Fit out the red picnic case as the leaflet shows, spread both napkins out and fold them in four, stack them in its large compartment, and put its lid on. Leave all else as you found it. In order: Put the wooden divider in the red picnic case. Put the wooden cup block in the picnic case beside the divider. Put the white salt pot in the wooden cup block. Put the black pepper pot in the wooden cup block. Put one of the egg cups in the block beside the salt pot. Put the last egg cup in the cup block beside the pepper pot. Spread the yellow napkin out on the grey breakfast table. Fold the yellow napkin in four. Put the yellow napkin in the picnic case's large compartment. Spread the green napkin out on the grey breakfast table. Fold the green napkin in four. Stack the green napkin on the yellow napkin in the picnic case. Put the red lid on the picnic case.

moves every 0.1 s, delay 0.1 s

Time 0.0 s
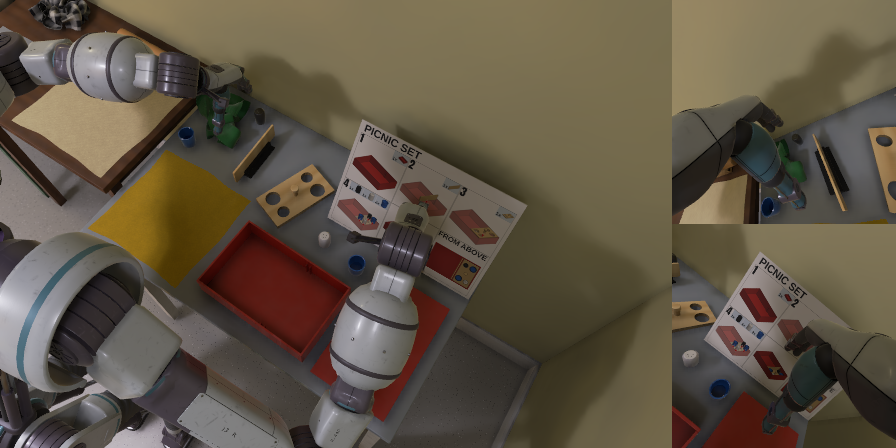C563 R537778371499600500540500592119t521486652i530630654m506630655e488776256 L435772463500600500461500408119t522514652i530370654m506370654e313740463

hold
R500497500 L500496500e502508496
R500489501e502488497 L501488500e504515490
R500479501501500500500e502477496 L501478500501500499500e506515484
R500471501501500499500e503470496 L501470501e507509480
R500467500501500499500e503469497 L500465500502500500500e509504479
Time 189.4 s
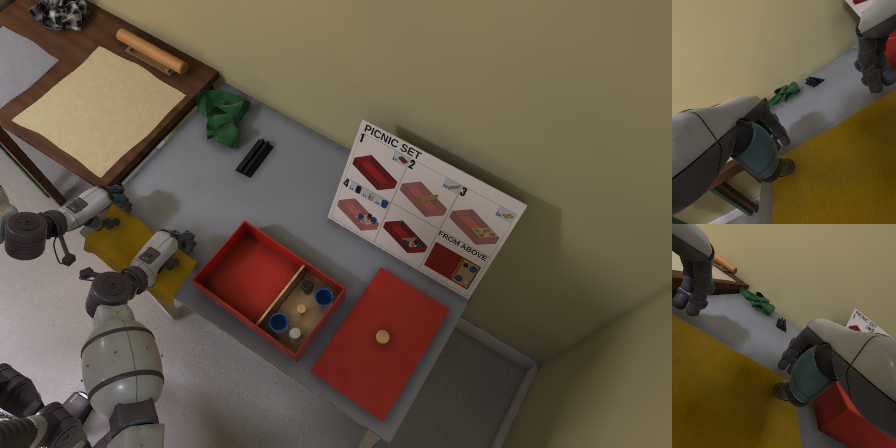C563 R402818381519593531550464578026t521534653i529580655m506581655e418755237 L359817411520593530449536422026t521466654i530420654m506420655e230749416

R501480501 L501482502e499493504
R500478500t500502500 L500479501t500498500e499492504
L499488499
R500498499
hold
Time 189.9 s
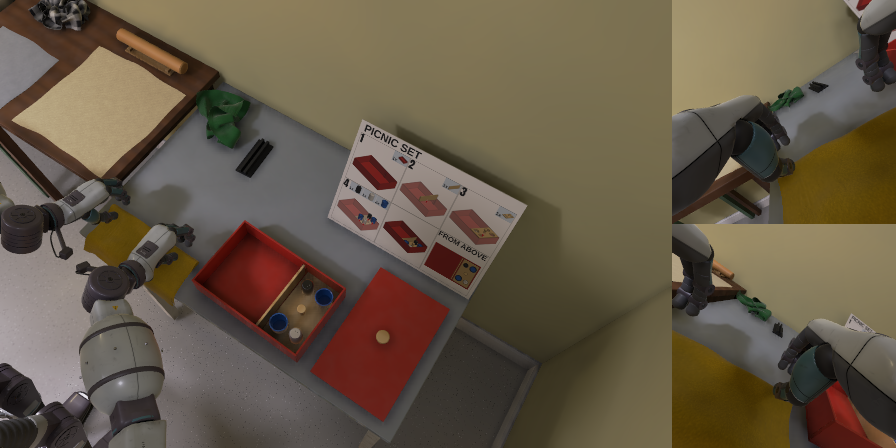C563 R402811382520593531550463578025t522535653i529580655m506581655e420753237 L360811412520593531449537422025t521465654i530420654m506420655e230747417

hold
hold
hold
R499501499
hold
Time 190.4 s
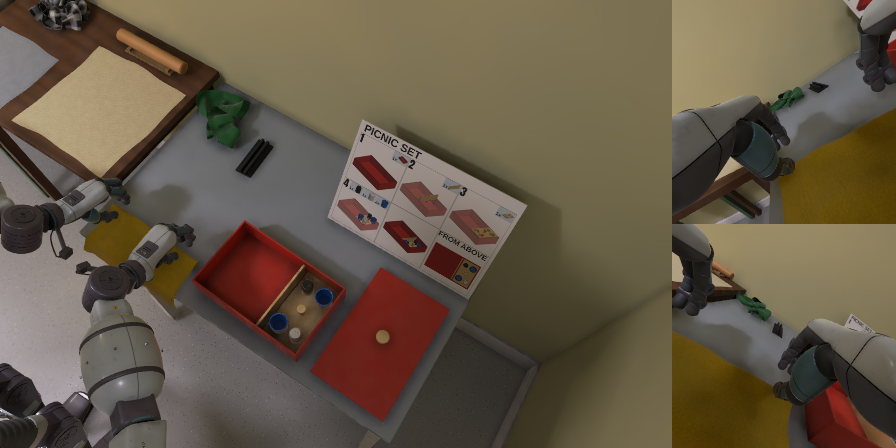C563 R402811382520593531550463578025t522535653i529580655m506581655e420753237 L360810412520593531450537422025t522465654i530420654m506420655e230747417

hold
R500501500
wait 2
R489494496501501500500t500499500i500501500m500501500 L494489500498502499500i500499500m500499500
R477487492502503499500t500496500i500505500m500504500 L487476501494504497500t500504500i500496500m500495500
R462479487503504498500t500492500i500508500m500508500 L478461502491506495500t500507500i500492500m500492500e460469513
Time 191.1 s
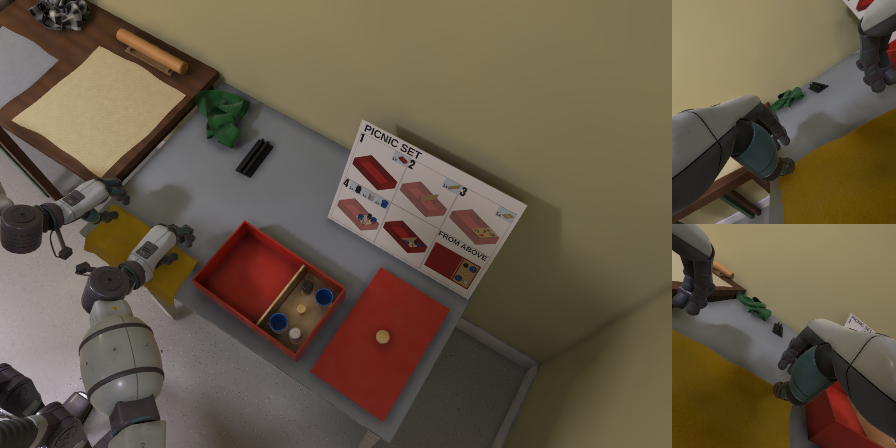C563 R400810381520593532551463577026t522535653i529581655m506581655e418754236 L359808412521593529449536422025t521465654i530419654m506420655e225744419

R453476484503505497500t500490500i500510500m500510500 L472454502488507494500e451461514
R447478486504506497500t500489500i500511500m500511500 L471449504487509493500e445455512
R444485491504507496500t500489500i500511500m500511500e467536511 L472450507487508493500e444454507
R442495499505508494500t500491500i500508500m500508500e455545520 L477457510487503492500
R440503506506509492500e444550526 L482465511488497490500
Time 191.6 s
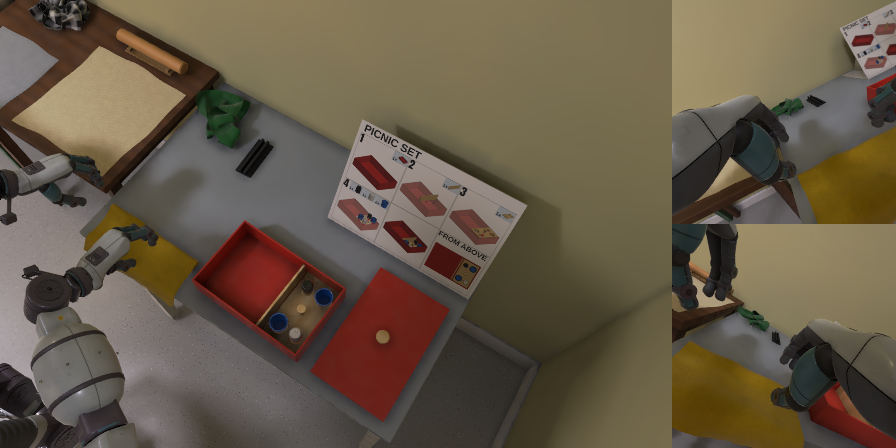C563 R376800375528589536556455569056t521520653i529596655m506596655e405769238 L346785413534594508443528423040t521472654i530412654m506412655e200724423

R439510511507510492500e436551530 L485475510488492489500
R439511514508511492500e434545533 L487476510489490488500
R440512515507511492500e435538533 L488478511489489488500
R443512514507510492500e438531532 L489479512489488488500
R453510511506508494500e449522526 L489481513489488488500
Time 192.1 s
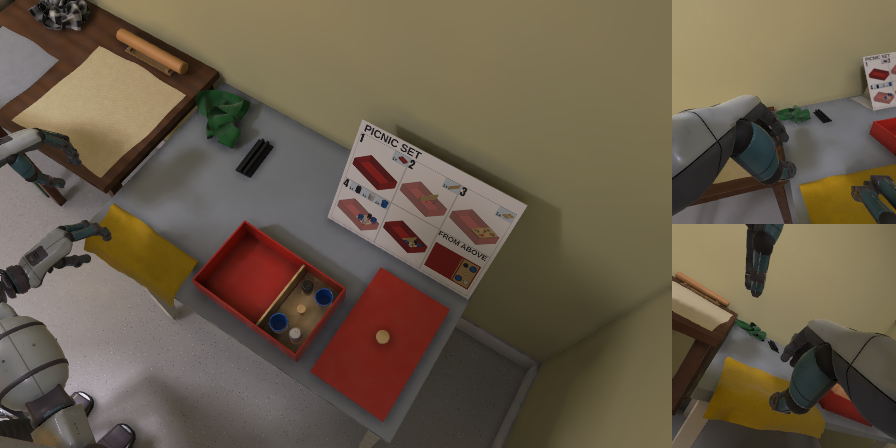C563 R347804380546579540560439552062t521516653i529599655m506599655e373790254 L340772418552585497460521411040t521472654i530412654m506412655e187719419

R465508508504506495500 L490480513489488488500
R482504505 L490479513489488488500
L491480512489489489500
L490481513490489489500
L491481512490489489500
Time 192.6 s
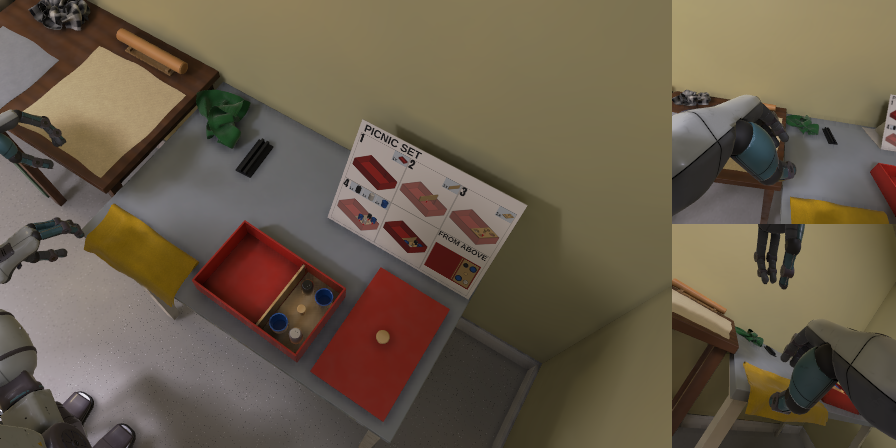C563 R335806383553574540559433545062t521516653i529599655m506599655e363793259 L335761424569572494482509402040t521472654i530412654m506412655e178716414

L492485510491490491500
L494489508494493493500
L497494505497496496500
R500500500
hold
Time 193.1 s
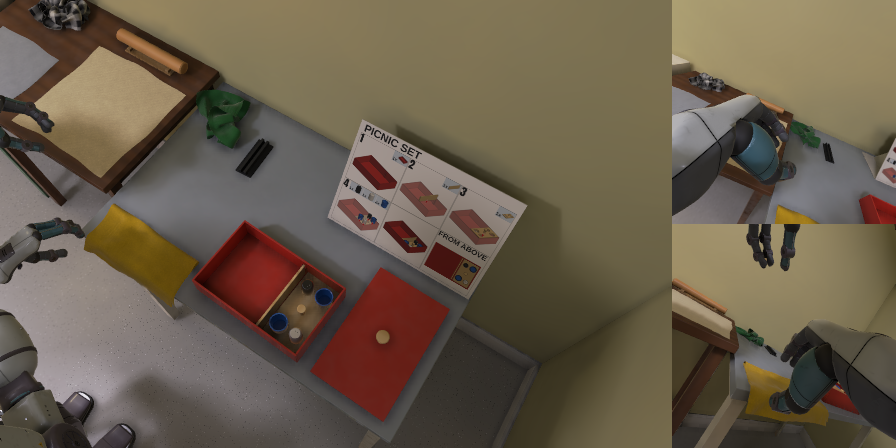C563 R335806383553575540559433545062t521516653i529599655m506599655e363793258 L333754428579562496495500400040t521472654i530412654m506412655e175716412

hold
hold
R510494497499497503500t500505500i500496500m500496500 L503504494503501503500t500502500i500499500m500498500
R522488493498494506500t500507500i500493500m500492500 L508509487506502507500t500505500i500495500m500495500e515508507
R536480488497490509500i500494500m500494500e549480474 L514514478509503511500t500509500i500492500m500492500e526515511
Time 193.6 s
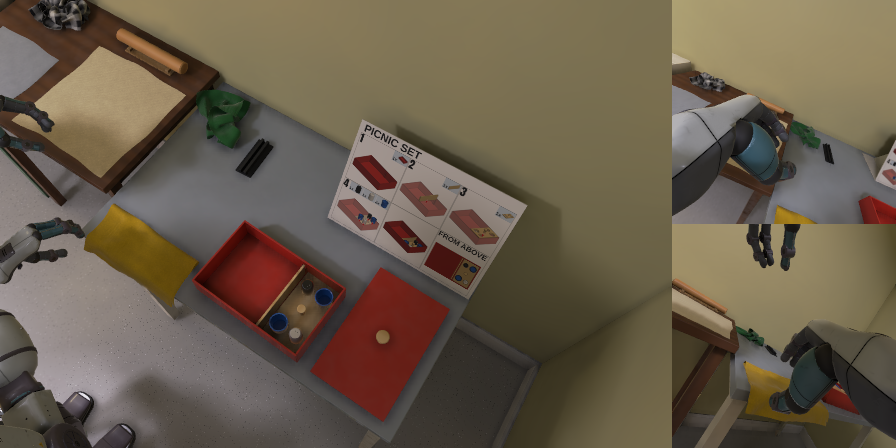C563 R337805383551576541560435547058t522518653i529597655m506597655e367792256 L333755427577564497494502400041t521472654i530411654m506411655e177717413

R544476485496487511500t500505500i500494500m500494500e561472470 L519517474511504513500t500511500i500490500m500490500e534521512
R549473484495486512500t500504500i500495500m500495500e569463466 L520521471512504514500t500511500i500490500m500490500e540526511
R549472485495486512500t500504500e570455466 L519521471513504514500e544526510
R548471485495486512500t500500499m500499500e570446467 L518520472513504515500
R547474484495486513500t500504499i500496499m500498499e569437466 L518521472512504515500
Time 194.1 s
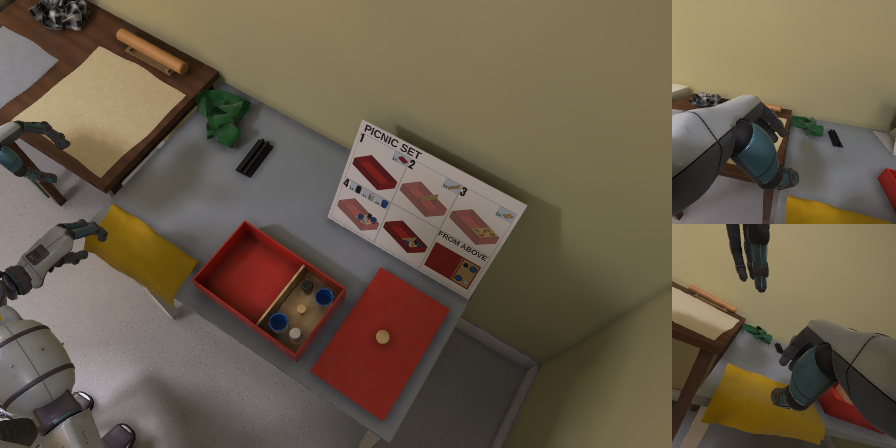C563 R358793376526587543558451565042t522526653i529588655m506588655e400773240 L341765414561579507486519403068t521486654i530398655m506398655e196729419

R548473486495486513500t500502500i501500500m500500499e567428466 L519521471512504515500
R549474487495485513500e563419466 L519521471512504515500
R549474488495485513500i500502500m500501500e556412467 L520520471513504515500
R549476489495487513500e546411468 L519521471513504515500
R547476491499495514500 L520519471513504514500
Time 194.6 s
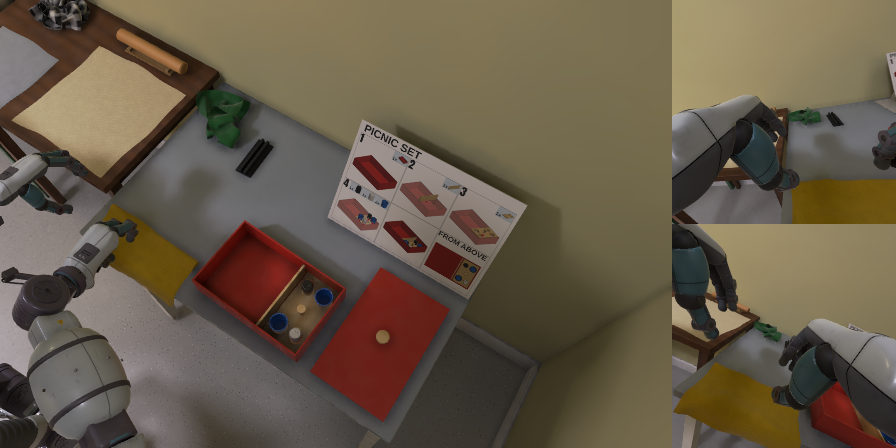C563 R381781369496593537548470582040t522528653i530588655m506588654e429734224 L350776400539589521472534410069t521487654i530397654m506398655e223740421

R543480491503503514500 L520520471512504514500
R539485491506509515500 L521521469511503514500e558518491
R539484493507511515500 L523519468512502512500e560517488
R539485494507511515500 L527521464511498506500e561523479
R538486494507511514500 L529525459509494501500
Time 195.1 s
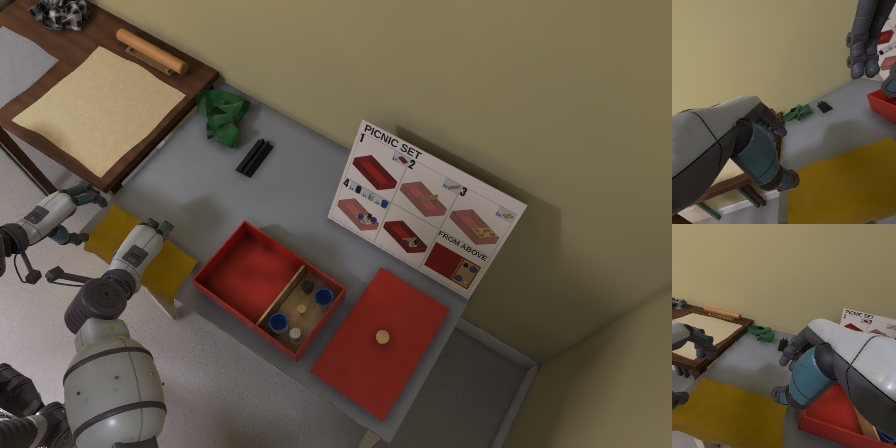C563 R400771365477587544561478576040t522528653i530588654m506588654e434711212 L360786386521590539459544420069t521487654i530397654m506398655e251750415

R538486494507512514500 L531525456508492497500e549547449
R538485495507512514500 L533523455509492496500e538555436
R537486495506511514500 L533523455509492496500e528558425
R537487495506511514500 L534522456509492496500e525552421
R537486496506511514500 L534522457509492496500e522544419
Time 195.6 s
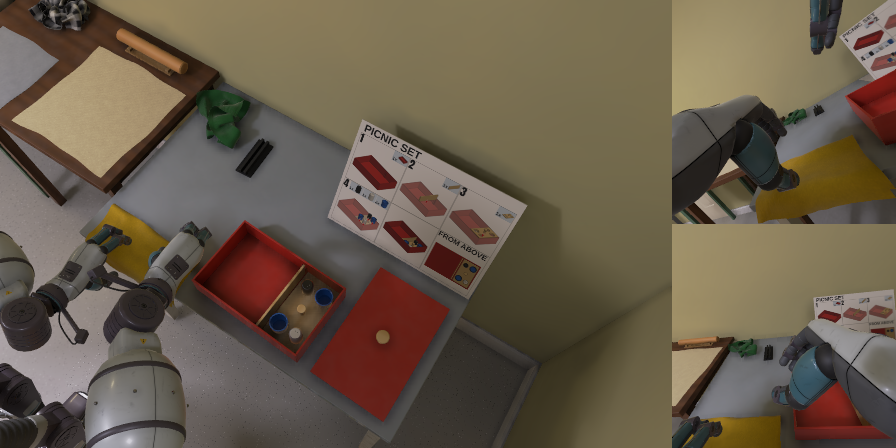C563 R419763364467574558579488560040t522528653i530588654m506588654e434696206 L376798365517583554472556422069t521487654i530397654m506397655e271775383

R536487496506511513500 L533521459509493496500e519536419
R529489497506510511500 L527517466507495497500e514526430
R521493497504507508500 L520513475505496497500e509517447
R511496499502504505500 L510508488503498498500e504508471
L504504496
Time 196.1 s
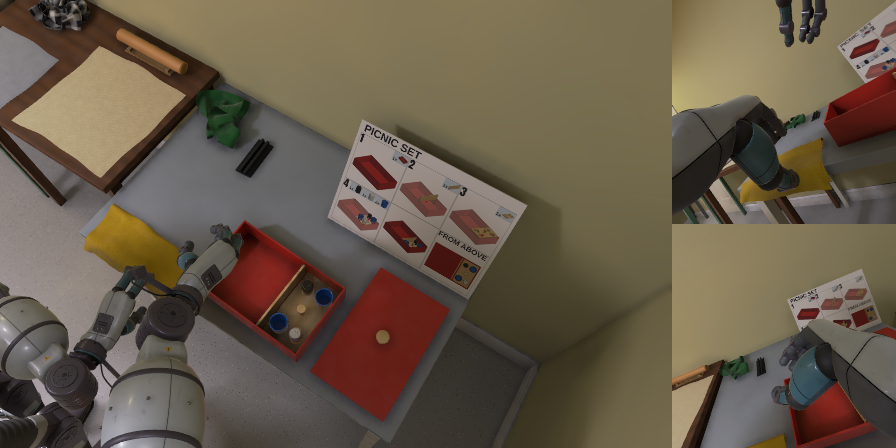C563 R433757362463562570589500546040t522528653i530588654m506588654e434687204 L390806348514575565483566427069t521487654i530397654m506397655e279787353

hold
hold
hold
hold
hold
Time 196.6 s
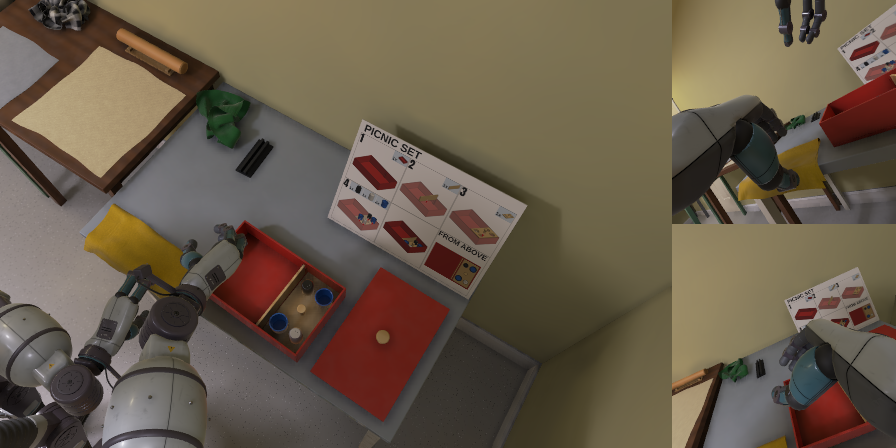C563 R434757362463561570589501546040t522528653i530588654m506588654e434687204 L390806348515574565483567428069t521487654i530397654m506397655e279787353

R500500500
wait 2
L500508500504500499500t500501500i500499500m500499500e495505492
L500517499509500498500e491509482
L500528497514500496500e487512471
L500531497518500495500e489511466
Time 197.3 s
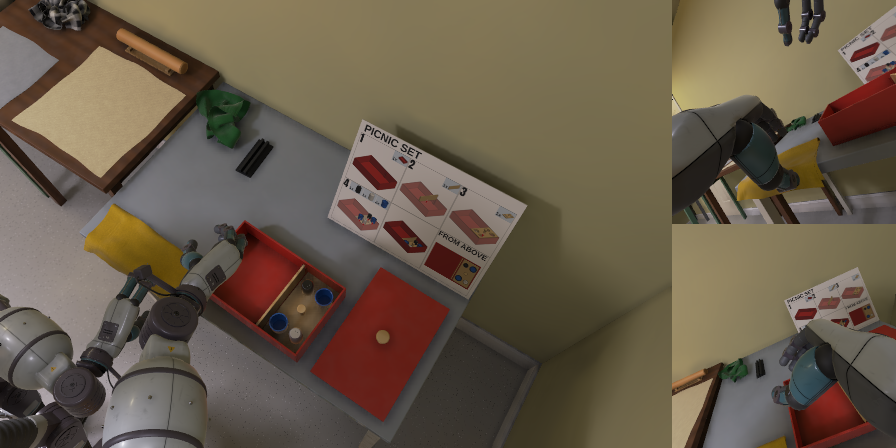C563 R434757362463562570589501546040t522528653i530588654m506588654e434687204 L390810348515569571484572433071t521488654i530397654m506397655e276790346

L500536497520500495500e494508466
L501537497520501495500e501505469
L502531501517501495500e505502474
L503525505513501497500e509499483
L505515513507500498500
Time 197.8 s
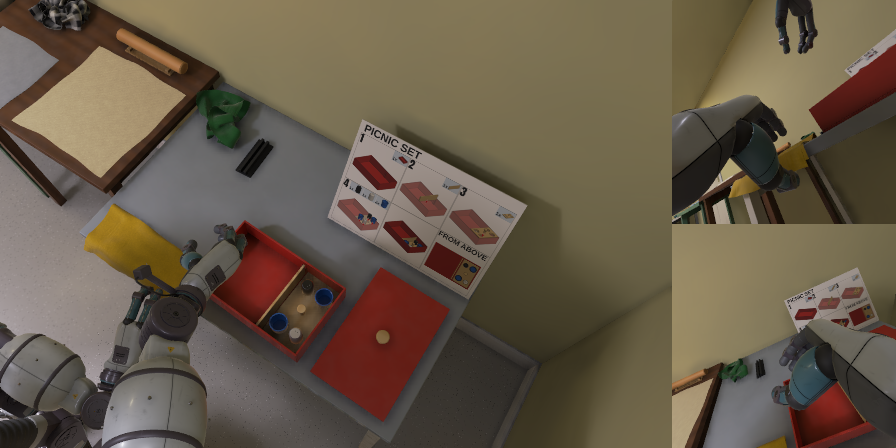C563 R434757362464562570589501546040t522528653i530588654m506588654e434687204 L391825349520542589491591459071t521488654i530397654m506397655e277792332

R500500500 L508507521503500499500
L510502525
L510501525
L509500523
L508500521
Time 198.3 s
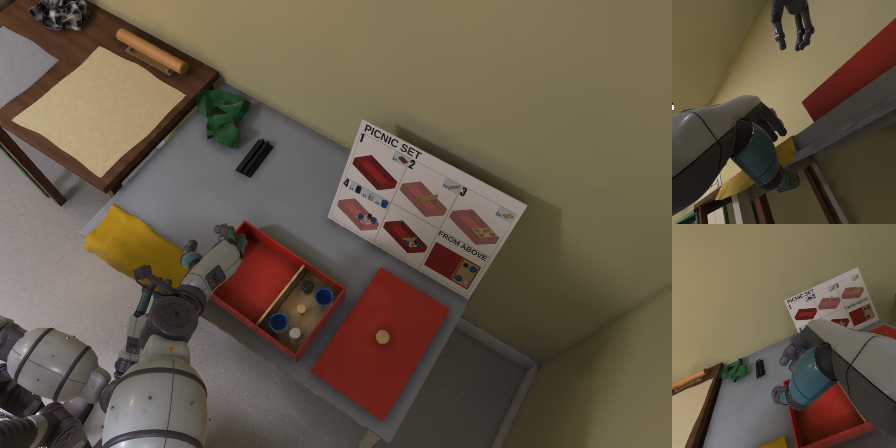C563 R434757362464561570589501546040t522528653i530588654m506588654e434687204 L395828359521537591492593464071t521488654i530397654m506397655e281790336

L505501513
hold
hold
hold
hold
L500496500t500498500i500504500m500504500
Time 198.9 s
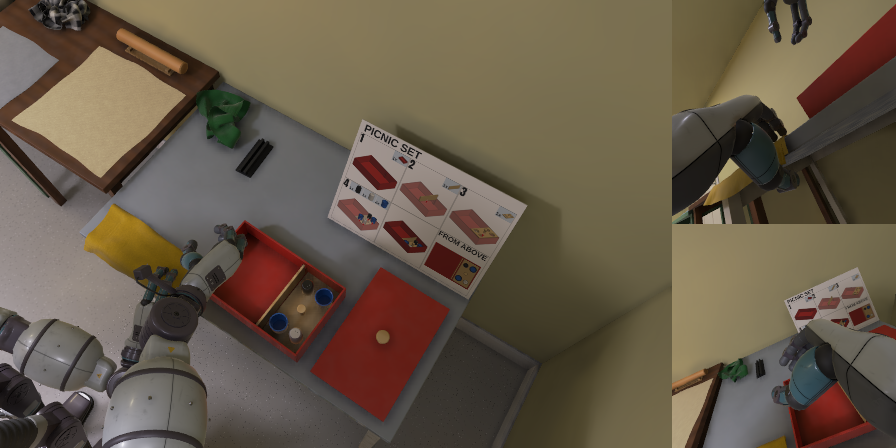C563 R434757362464561570589501546040t522528653i530588654m506588654e434687204 L396828364521538590492593463071t521488654i530397654m506397655e281790337

L500492500t500496500i500505500m500505500
L500491500i500505500m500505500
L499492499t500496500i500505500m500505500
L498494496t500497500i500505500m500505500
L497496494t500496500i500505500m500505500
